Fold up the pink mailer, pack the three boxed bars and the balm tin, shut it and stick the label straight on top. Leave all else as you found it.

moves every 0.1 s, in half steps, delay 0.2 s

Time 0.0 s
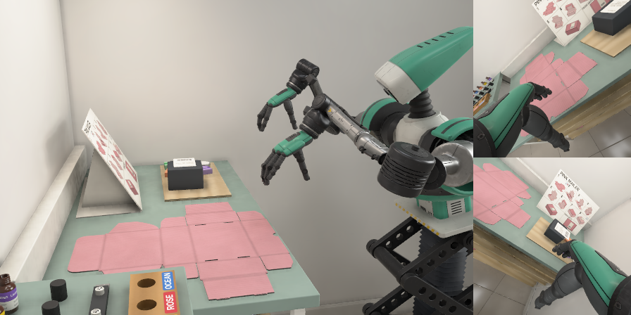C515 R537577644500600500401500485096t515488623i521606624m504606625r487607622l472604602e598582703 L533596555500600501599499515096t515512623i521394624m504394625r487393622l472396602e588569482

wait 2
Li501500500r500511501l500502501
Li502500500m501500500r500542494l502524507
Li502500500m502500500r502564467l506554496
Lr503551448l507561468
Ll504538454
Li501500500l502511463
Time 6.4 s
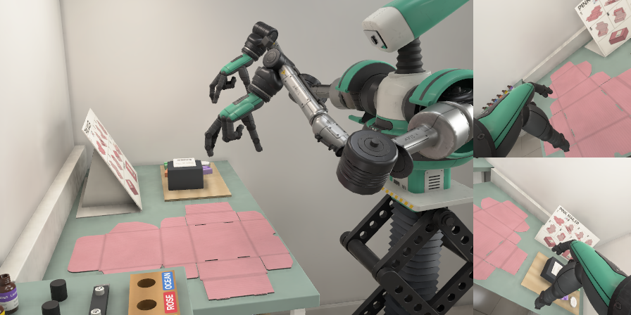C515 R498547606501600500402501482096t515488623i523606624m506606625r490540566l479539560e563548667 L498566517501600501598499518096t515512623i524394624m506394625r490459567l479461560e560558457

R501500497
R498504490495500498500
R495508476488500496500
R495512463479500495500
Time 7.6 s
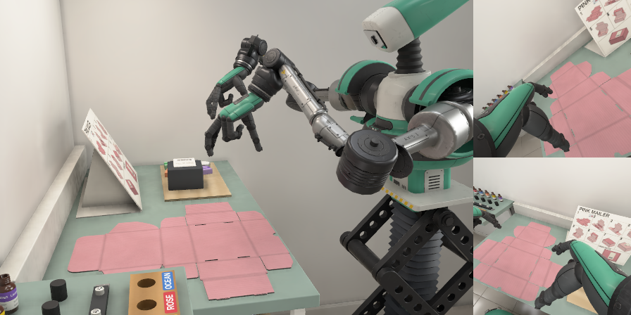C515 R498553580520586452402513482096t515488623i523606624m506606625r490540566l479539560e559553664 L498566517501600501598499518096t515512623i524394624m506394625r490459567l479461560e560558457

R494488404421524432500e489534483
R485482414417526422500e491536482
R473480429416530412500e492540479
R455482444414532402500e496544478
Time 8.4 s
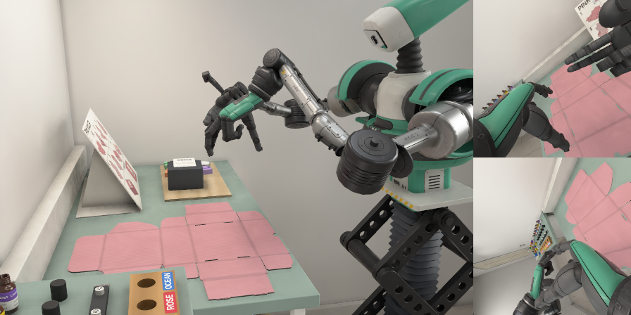C515 R489545544513461409447575460096t515488623i523606624m506606625r490540566l479539560e555569656 L498566517501600501598499518096t515512623i524394624m506394625r490459567l479461560e560558457

R423528505416532395500
R433528508418530401500
R445524508419530409500e485520467
R459516505420530417500e480514465
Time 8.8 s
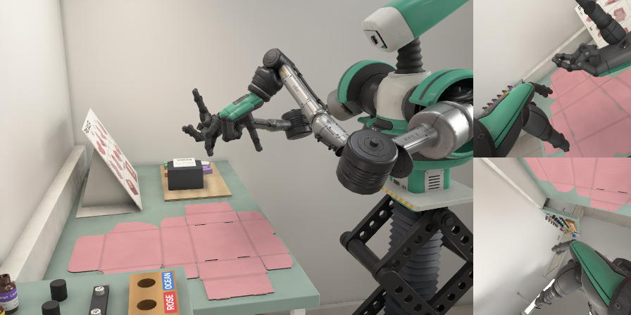C515 R470548544447431450492563423096t515488623i523606624m506606625r490540566l479539560e554577649 L498566517501600501598499518096t515512623i524394624m506394625r490459567l479461560e560558457

R471514502421530425500e477510462
R481514501423528431500e474504460
R489516500426528434500e472502459
R497526499431530436500e470500456
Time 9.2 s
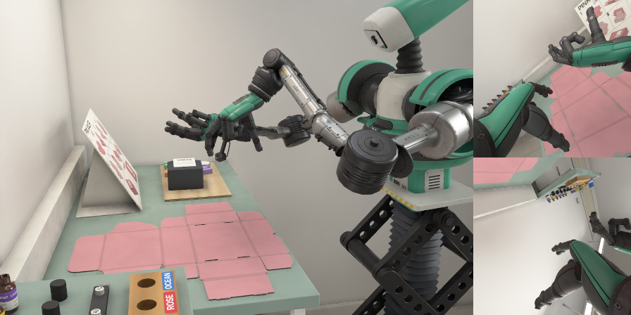C515 R458554548407464499496511401096t515488623i523606624m506606625r490540566l479539560e550581642 L498566517501600501598499518096t515512623i524394624m506394625r490459567l479461560e560558457

R506538498436532437500e472496455
R513546495440534437500e474492454
R520554497447536439500e475492456
R526560501453540439500e478492459
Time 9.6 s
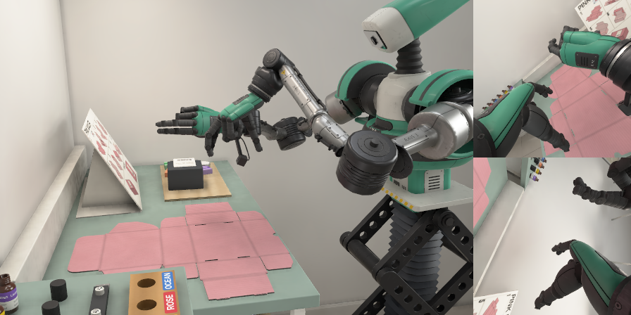C515 R457561548405517526470469410096t515488623i523606624m506606625r490540566l479539560e544581633 L498566517501600501598499518096t515512623i524394624m506394625r490459567l479461560e559558457

R531564510457542437500e480488465
R533560520463542435500e481484473
R530558529468542437500e485482484
R525544538474538443500e487482494
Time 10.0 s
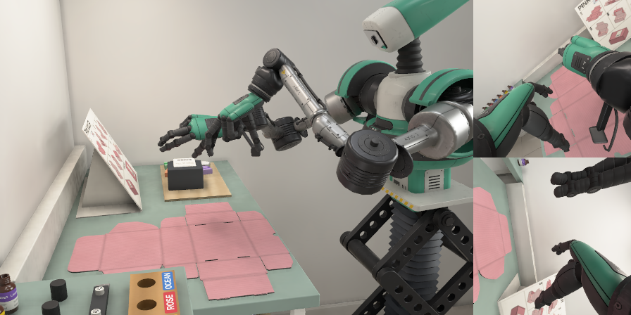C515 R464576549433566534432463437096t515488623i523606624m506606625r490540566l479539560e540579625 L498566517501600501598499518096t515512623i524394624m506394625r490459567l479461560e560558457

R519530540479532450500e491482505
R514522542482526458500e495486510
R508512540485520465500e499486513
R507508536484516470500e499486515
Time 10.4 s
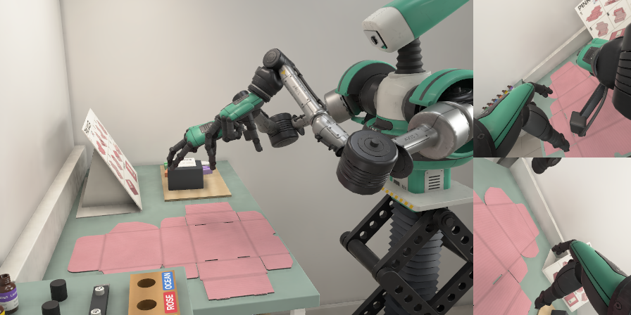C515 R471587556476592531407487465096t515488623i523606624m506606625r490540566l479539560e537575623 L498566517501600501598499518096t515512623i524394624m506394625r490459567l479461560e560558457

R507504529486514475500e499488515
R505500524489512481500e500490511
R503500520492510484500e499494509
R503498514493506488500e500494506
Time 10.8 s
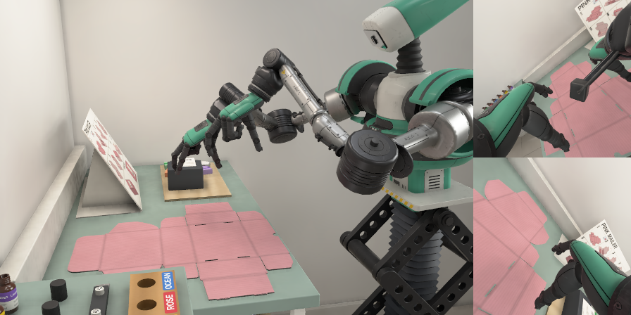C515 R474590564503598521403507479096t515488623i523606624m506606625r490540566l479539560e537572627 L498566517501600501598499518096t515512623i524394624m506394625r490459567l479461560e560558457

R503500507495504493500e500498504
hold
hold
hold
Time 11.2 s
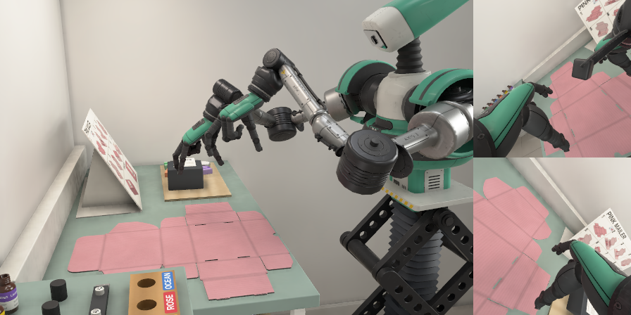C515 R474589566511598516403513482096t515488623i523606624m506606625r490540566l479539560e537571628 L498566517501600501598499518096t515512623i524394624m506394625r490459567l479461560e560558457

hold
R464518490t500503501i500496501m500497500 L476524477499500496500t500498501i500502501m500502500
R430538479t500505502i500494502l500500499 L453550454496500495500t500494502i500506502m500503501r500500499
R418556475t500519504i500488503m500490501r500501498l500500498 L439564440495500493500t500498501i500504501m500502500
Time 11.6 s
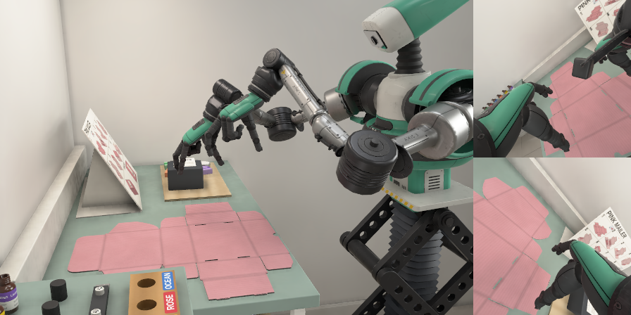C515 R474590566511598516402513482096t515488623i523605624m506606625r490540566l479539560e537572628 L498566517501600501598499518096t515512623i524395624m506394625r490459567l479461560e559558457

R424568480500500500500t500503501i501495500m500496500r500501500l500500499 L440564442496500495500t500495501i500504500m500505500
R436580488t500503500m500496500r500500501l500500501 L443566445496500495500
R447588496t500500498i500499498m500495499r500500501l500500501 L446566448494502496500t500495501i500503500m500504500
R462594501499500503500t500507499i500497500m500490500 L447568450494502496500t500497500m500504500
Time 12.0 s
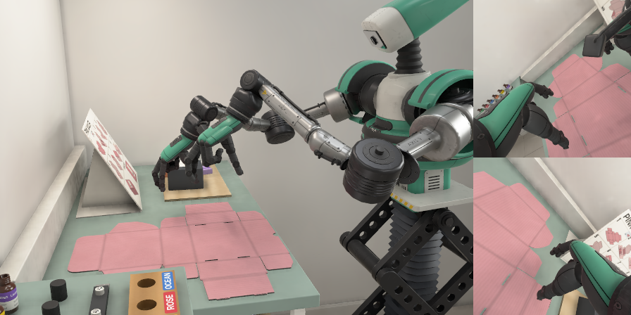C515 R458602561512598516403515483084t515498626i524595626m506599626r490541565l479539559e534571619 L485579505506600498598495518093t515508624i524401626m506398625r490459566l479461560e562561455

R472590504t500503499i500495500m500495500 L447572451496500495500i500505500m500505500
R484562502t500503500i500495500m500495500 L450576453496500495500m500505500
Rt500509500i500495500m500495499r500500499l500500499 L453578456494500496500t500499500i500501500m500502500
Rt501521499i499491500m500490499r500500497l501500497 L457582460494500496500t500483501i499508501m500509500r500500498l500500498e494510517
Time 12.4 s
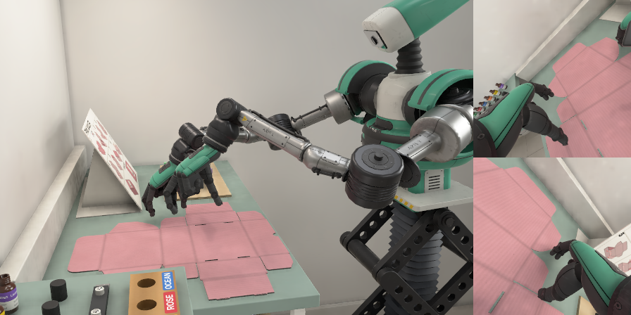C515 R450621562512598516403515483075t515502624i524592626m506591625r490541566l479539560e535575612 L475594494510599494598491518083t515503626i524405626m506404625r490460566l479461560e563564455

Rt500502500i500498500m500499500r500499500l501500500 L461586465494500496500t500498500i500505500m500504500r499500500l501500500e491510522
R503500501t499493500i500502500m500503501r500500501l500500501 L470584471496500495500t500500499i500503500m500504500r500500501
L478580481497500497500t500505498i500500499l500500501
Rl500500501 L485556489497500499500t500500499
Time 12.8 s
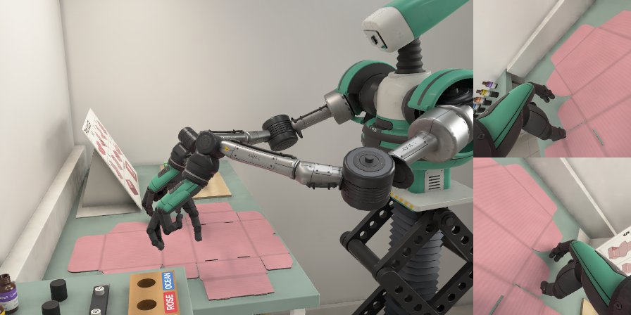C515 R450622562511598516403514482058t516513625i523586626m506585625r490540565l479539558e535576612 L466612485515598490597487518069t515496626i523411626m506410625r490460565l479461559e561566459

Rt500498500 L494528496t500497500
Lt500494500i500503500m500503499r500500499
L500500500t500498500i501500500m501500500r499500500
Li500499500
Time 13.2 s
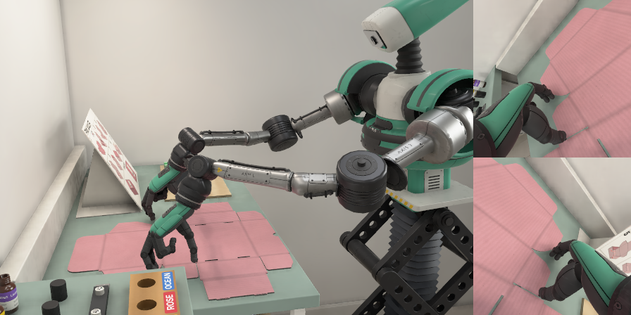C515 R450622562511598516403514482070t515504625i524589626m506589626r490540566l479539560e535576612 L464622482516598489597486518071t515497625i523411625m506411625r490460566l478461560e560569464

Li500498500
hold
hold
Lr501500500
hold
L502498499
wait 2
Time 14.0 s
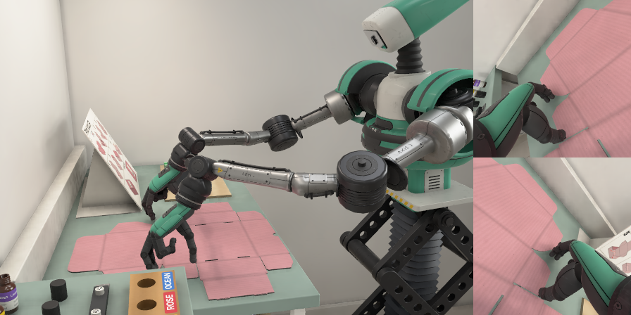C515 R450622562511598516403514482070t515504625i524589626m506589626r490540566l479539560e535576612 L464622482516598489597486518070t515496624i524411625m507411625r490460566l478461560e560569464

hold
R502504499 L504504499
R508516499 L509516495
R510520498 L510518492
R506512500 L507512495
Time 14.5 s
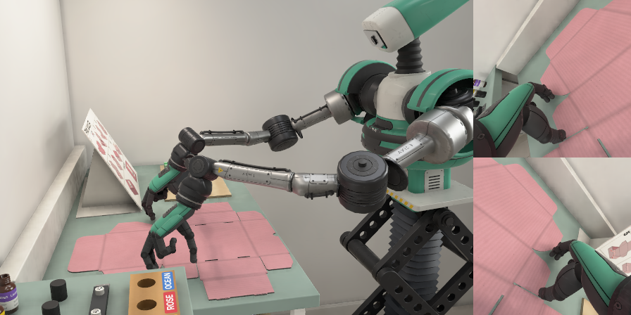C515 R450623561511598516403514482070t515504625i524589626m506589626r490540566l479539560e536576612 L464622482516598489597486518070t515496624i524411625m507411625r490460566l478461560e561570463

R503506501 L502506499
Ri501500500
R500504500 L500506500
hold
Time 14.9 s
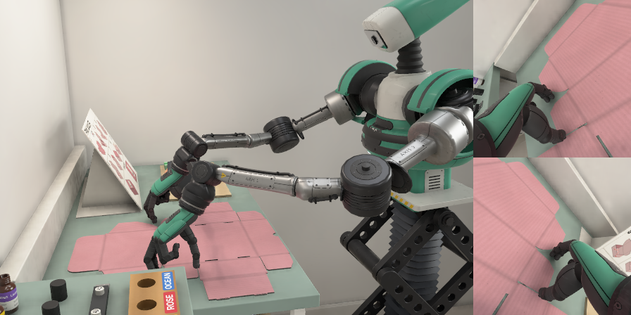C515 R451624561510598516402513482071t515504625i523590625m506589626r490540566l479539560e536577613 L465625481516598489597487518070t515496624i523411625m507411625r490460566l478461560e561571462

Ri501499500 L502504499
hold
Li501500501
hold
Ri502499500
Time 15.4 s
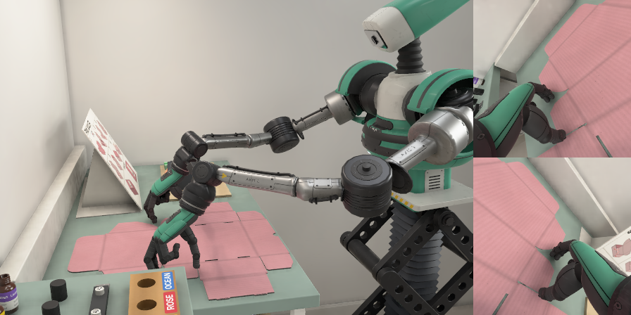C515 R451624561510598516402513482071t515504625i523590625m506589626r490540566l479539560e536577612 L466625481515598489597487518070t515496624i523411626m507411625r490460566l478461560e562571462

Li501500500 B496500501
B485498502
B470496505
Li501504500 B455494507
Ri500494501 Li501507501 B446493509
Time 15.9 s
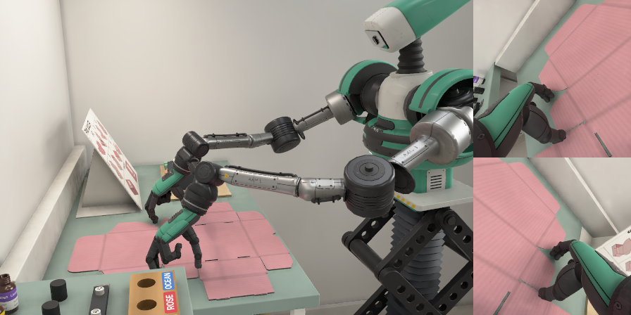C515 R453624561510598515402513482072t515504625i524593625m506589626r490540566l479539560e538577613 L468625481515598489597488519072t515496624i524406625m507411625r490460566l478461560e564571462

Li500508501 B442492509
Ri500494501 Li500507500 B446493509
Ri500497501 B454494507
B467496505
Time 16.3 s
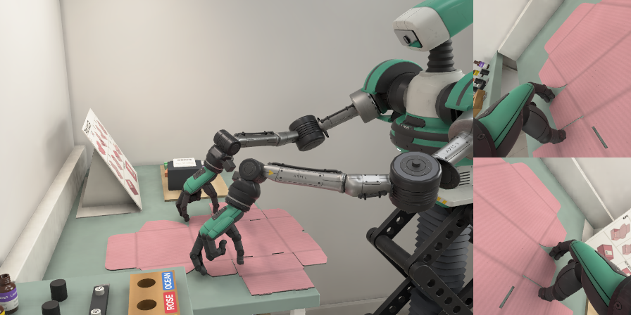C515 R477624565510598516403513479070t515504625i524589625m506589626r490540566l479539560e557577618 L493624485515598489597487521070t515496624i525411626m507411625r490460566l478461560e586571468

Ri499499500 Li499498500 B482497503
R493506498i499500500 Li499497500
Ri499501500
Ri500503500
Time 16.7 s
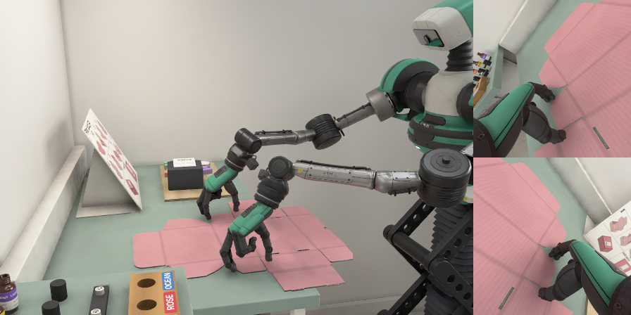C515 R489624567510598516403513478069t515504625i524587626m506589626r490540566l479539560e570577621 L507624487516598489597487523069t515496624i524413625m507411625r490460566l478461560e602571472

Ri500506499 L499504498
Ri501508499 Li501495500
Ri501507499
Li500496500
